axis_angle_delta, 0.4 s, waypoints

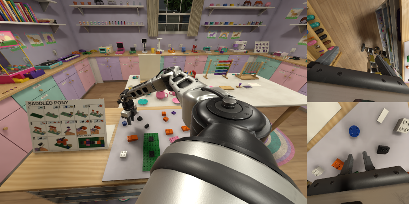R 475 -410 67, 0 1 -100, 21 -98 -1, 29. L 351 395 407, 0 0 -100, 0 -100 0, 110. Base. Head -58 36. Camera 86 -74 588, 43 -69 -59, -85 -53 0

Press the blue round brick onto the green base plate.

right position: 6.5 0.5 -1.2; rotation: -0.07 -0.05 -1.00 5.8
left position: 0.0 0.0 0.0
base: 0.0 0.0 0.0
head: 0.1 0.0
